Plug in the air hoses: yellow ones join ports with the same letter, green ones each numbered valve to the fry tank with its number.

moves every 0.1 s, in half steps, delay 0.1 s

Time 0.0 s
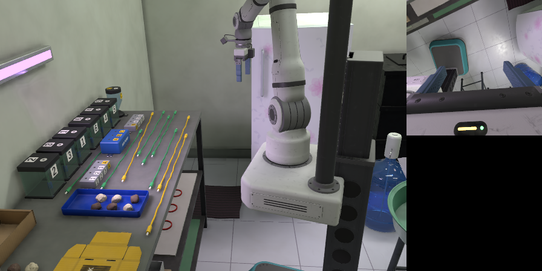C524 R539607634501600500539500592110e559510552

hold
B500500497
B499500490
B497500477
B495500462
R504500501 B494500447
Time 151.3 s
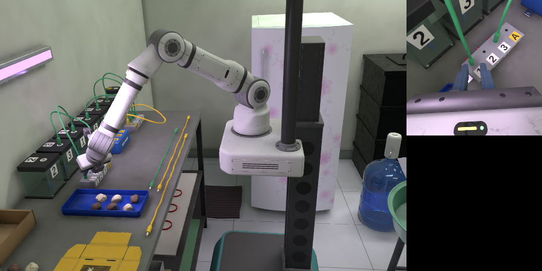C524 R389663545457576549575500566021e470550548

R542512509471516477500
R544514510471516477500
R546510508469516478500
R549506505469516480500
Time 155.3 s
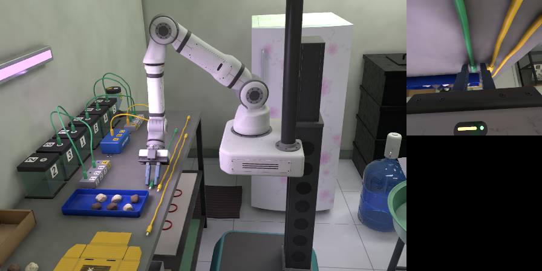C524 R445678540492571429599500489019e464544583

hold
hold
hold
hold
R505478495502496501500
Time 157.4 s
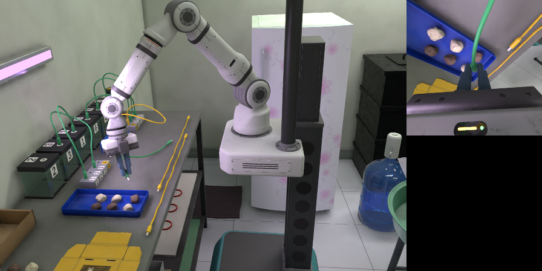C524 R426654522509599486585500553011e482531561

R408476526529478521500
R408476526529480521500
R408476526527480523500
R410474528526480524500
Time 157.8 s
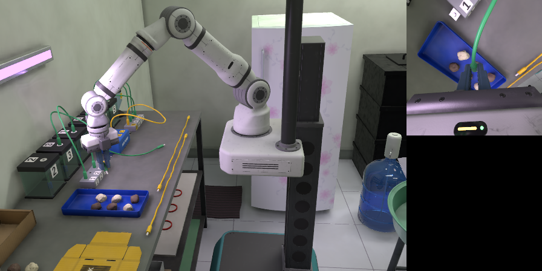C524 R404649527493600507575500567011e477537557

R410474528526480526500
R410472528526482526500
R408472526524482526500
R408470528522480527500
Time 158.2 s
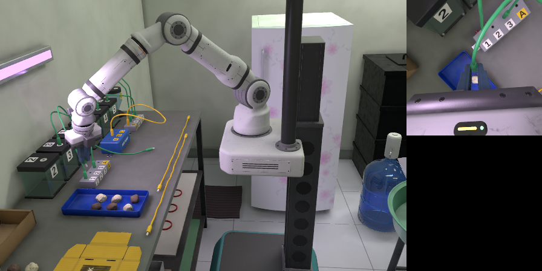C524 R386643532475594522565500576011e473541556

R406470529523480529500
R406470527523482529500
R405470523521482529500
R408474522518482528500
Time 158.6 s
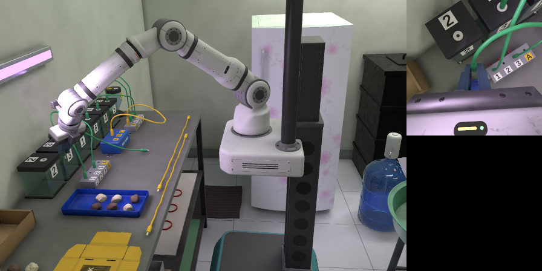C524 R367637537454583530555500584011e469546555

R416480520516484527500
R434494515512486521500
R451506510509490516500
R471514506505494509500
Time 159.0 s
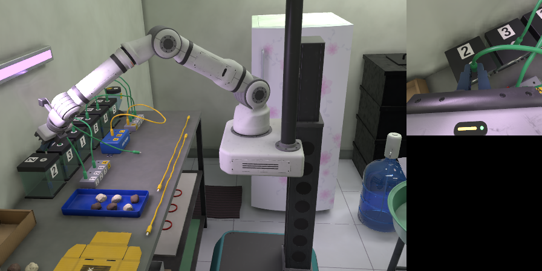C524 R353635540439572532546500589011e465552556

R485518504502496506500
R494512502
hold
hold
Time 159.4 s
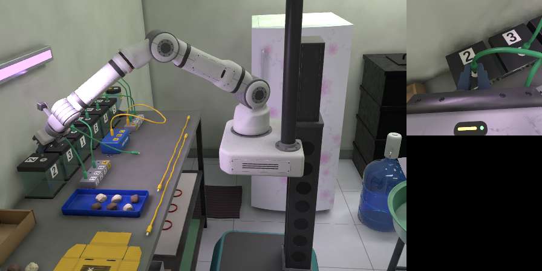C524 R350638541437571531545501589011e464554556

hold
R500506500504500499500
R500512500506500500500
R500516500
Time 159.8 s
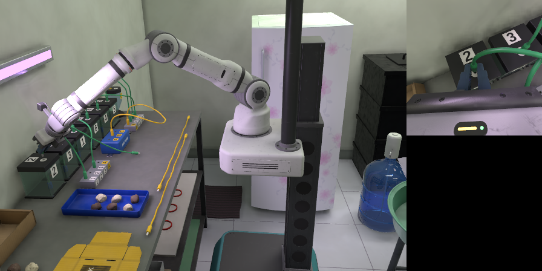C524 R350639541437570532545499589011e463554556

R501514502
R501512502
R500516500
R500524500499500498500
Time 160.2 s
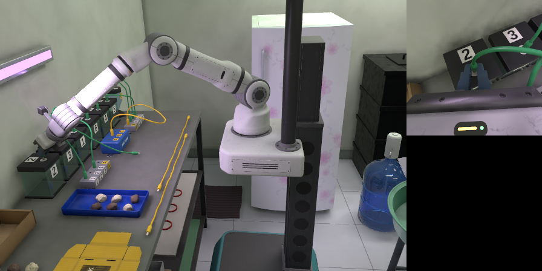C524 R350642541437570533545498589011e462556555

R500532500498500494500
R498542501
R498548501498500492500
R498554501
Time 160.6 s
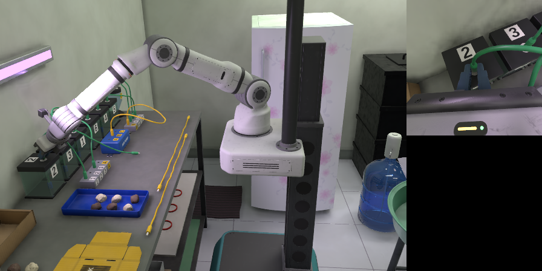C524 R350644541437570533545498589011e461558554

R498552501
R498548501
R498546501
R500532500498500494500
R500516500499500496500
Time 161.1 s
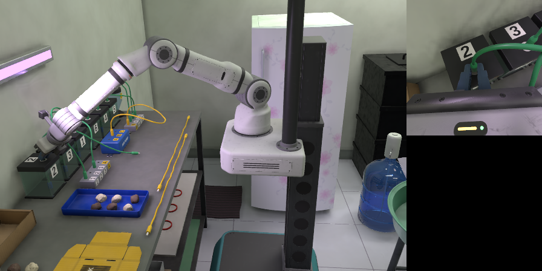C524 R350645541437570533545498589011e461559554

R500506500501500498500
R502498499502500499500
R502496499
hold
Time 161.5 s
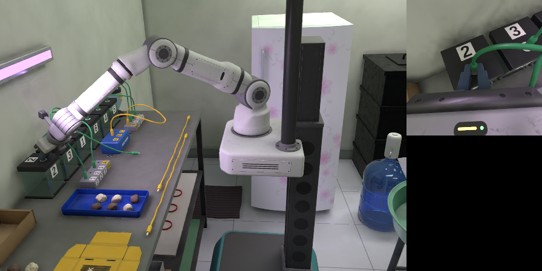C524 R350645541437570534545498589011e462558554

hold
R502496499500500500510
hold
hold
hold
